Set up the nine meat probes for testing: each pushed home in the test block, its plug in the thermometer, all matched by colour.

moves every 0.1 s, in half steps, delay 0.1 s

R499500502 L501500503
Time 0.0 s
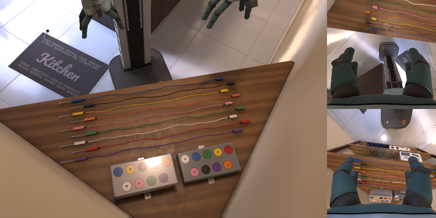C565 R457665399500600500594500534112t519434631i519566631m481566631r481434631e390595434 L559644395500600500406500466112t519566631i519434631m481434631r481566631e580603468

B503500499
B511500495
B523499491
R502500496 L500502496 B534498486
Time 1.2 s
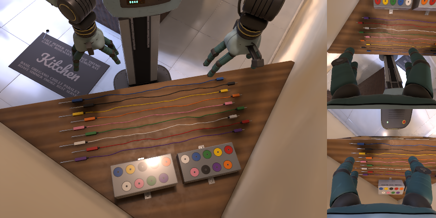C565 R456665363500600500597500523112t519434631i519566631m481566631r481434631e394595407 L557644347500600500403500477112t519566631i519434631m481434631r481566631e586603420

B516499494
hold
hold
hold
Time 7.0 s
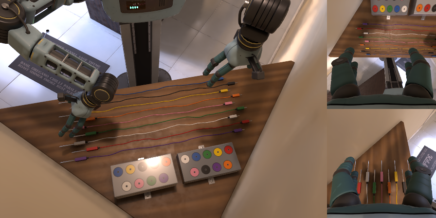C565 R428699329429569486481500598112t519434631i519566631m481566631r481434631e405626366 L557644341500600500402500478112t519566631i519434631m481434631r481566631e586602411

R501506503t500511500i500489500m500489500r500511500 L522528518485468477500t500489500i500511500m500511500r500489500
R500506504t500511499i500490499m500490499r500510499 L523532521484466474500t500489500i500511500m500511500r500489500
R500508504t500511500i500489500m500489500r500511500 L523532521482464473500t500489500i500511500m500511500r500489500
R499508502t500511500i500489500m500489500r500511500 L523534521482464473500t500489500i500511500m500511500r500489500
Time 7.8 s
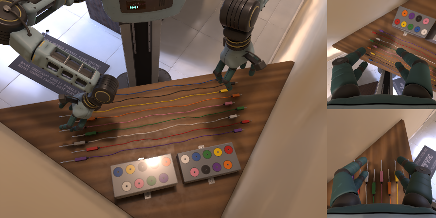C565 R428701329429569486481500598060t519464631i519540631m481540631r481460631e406628366 L564654345529595488419517443061t519537631i519460632m481460632r481540632e589599418

R501508503t500512500i500488500m500488500r500512500 L521534520484464474500t500488500i500512500m500512500r500488500
R501506503t500505500i500488500m500488500r500512500 L521534520482464473500t500494499i500512499m500512499r500488499e491502487
R499506502498500499500t500504500i500494500m500494500r500506500 L521534521482464473500t500495499i500506499m500506499r500494499e492508480
R499506502t500501500 L521534521482464473500t500497500i500506500m500506500r500494500e489510477
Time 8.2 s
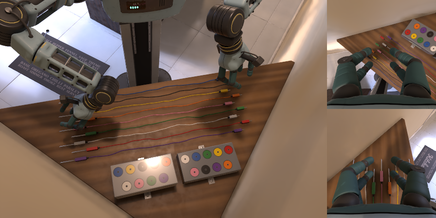C565 R429703329429569486481500598033t519477631i519526632m481526632r481474632e406628365 L569660348546588487436522426035t519524631i519473632m481473632r481527632e588598417

R501508503t500508498i500491497m500491497r500509497 L521534521484464474500t500491498i500512497m500512497r500488497
R501508503t500501499i500498499m500498499r500502499 L520536519484464474500t500499500i500503500m500503500r500497500
R501508503t500499500i500499500m500499500r500501500 L519536521484464474500
R499508502t500497501 L519536521482464473500
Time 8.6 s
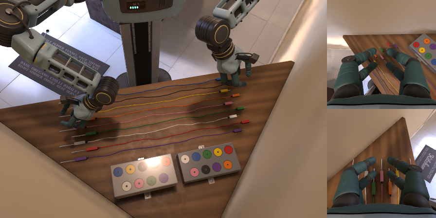C565 R429704329430570486481500598022t519482630i519519630m481519630r481481630e406629365 L572665352561579490457522412019t519518630i519483630m481483630r481518630e586599414

R499508502 L519538521482462473500
R501510503 L517542520482464473500
R501510503 L518548518484464474500i500499500m500499500
R501512503 L518558518484464474500
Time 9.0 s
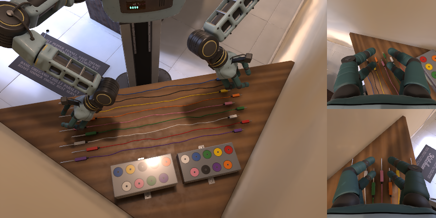C565 R428706329430570486481500598027t519479631i519521631m481521631r481479631e407630365 L576672355574567497481517403025t519521631i519480631m481480631r481520631e580600408

R499516502 L518576518484464474500
R501522503 L518596518485466477500
R501524503 L514614516487472480500
R501526503 L512618513490480484500
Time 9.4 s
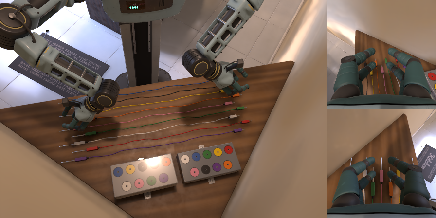C565 R428709329430570486481500598027t519479631i519521631m481521631r481479631e407631364 L579684357583555508504509400026t519521631i519479631m481479631r481520631e574607399

R501524503 L508614511492486489500e489592450
R501522503 L504602509493490492500e493586461
R501518503 L504586509494490495500e497580470
R501514503 L504572506496492496500e497568479
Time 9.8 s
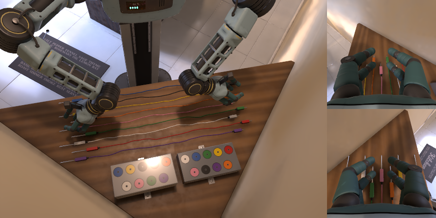C565 R428713329430570486481500598027t519479631i519521631m481521631r481479631e409633363 L581703359586549515515503401026t519521631i519479631m481479631r481520631e571622390

R501510503 L504554504497494496500e503558486
R501506503 L503538504e506544492
R501504503 L503522504498498499500e506528496
L501512503
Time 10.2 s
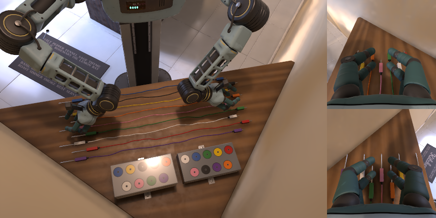C565 R429715329430570486481500598027t519479631i519521631m481521631r481479631e409634363 L582714360587547517519501402026t519521631i519479631m481479631r481520631e571632387

hold
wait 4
L500498504
L502498505
hold
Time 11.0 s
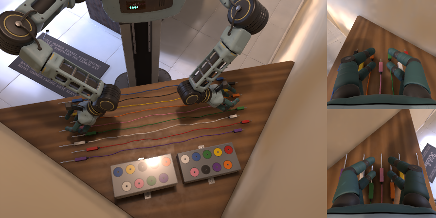C565 R429716329430570486481500598027t519479631i519521631m481521631r481479631e409634363 L582715360587547518520500402026t519521631i519479631m481479631r481520631e572634387

hold
hold
R501520503t500504500i500496500m500496500r500504500 L498522504t500496500i500504500m500504500r500497500
R501540503500502500500t500510497i500485495m500485495r500515495 L497542505t500491497i500515495m500515495r500486495
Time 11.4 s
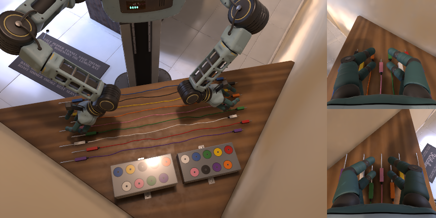C565 R429716329430570486481500598026t519479631i519521631m481521631r481479631e409634363 L582715360587547518520500402026t519521631i519479631m481479631r481520631e572633387

R503548504t500503500i500497500m500497500r500503500 L498550504t500497500i500503500m500503500r500497500
R502540501t500511496i500483494m500483494r500517494 L498542504t500489496i500517493m500517493r500483493e500542496
R501528503t500498501i500504502m500504502r500496502e504528496 L499528502t500503502i500497502m500497502r500503502e506532501
R501518503e501528498 L500520504i500494502m500494502r500506502e511530501
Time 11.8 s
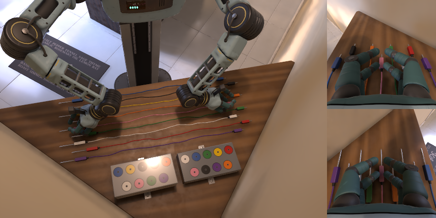C565 R429723329429570487482500598005t519488629i519509628m481509628r481491628e412638361 L581723360587547518520500402004t519512629i519491628m481491628r481509628e570639386

R500514504t500494502i500509503m500510503r500490503e498526499 L501516503m500490504r500510504
R499512502m500508502r500493502 Lt500502501m500493503r500510504
Rm500503501r500497501 L503508499500502500500i500498501m500497501r500504502
L501502503m500499500
